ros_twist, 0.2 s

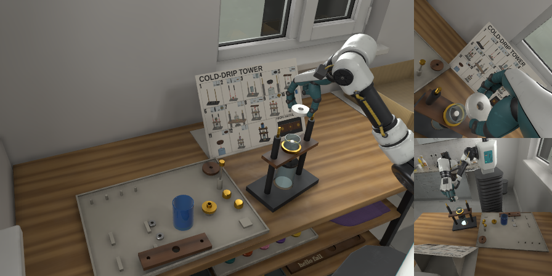R 483 -380 306, 0 0 -100, 100 -10 0, 45, tips 16 17 124, 24 78 125, 7 77 125, -10 43 56, -22 42 51. Base. Camera 62 412 825, 57 -57 -60, -69 -72 4

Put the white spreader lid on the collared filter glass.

twist: {linear: {x: 0.010, y: 0.006, z: -0.143}, angular: {x: 0.00, y: 0.00, z: 0.00}}
gripper: {position: 0.030}
thumb: {thumb_x: 0.000, thumb_y: 0.000, thumb_z: 0.000}
index: {index_x: 0.000, index_y: 0.000, index_z: 0.000}
middle: {middle_x: 0.000, middle_y: 0.000, middle_z: 0.000}
ring: {ring_x: 0.000, ring_y: 0.000, ring_z: 0.000}
little: {little_x: 0.000, little_y: 0.000, little_z: 0.000}
cmd_vel: {linear: {x: 0.000, y: 0.000}, angular: {z: 0.00}}
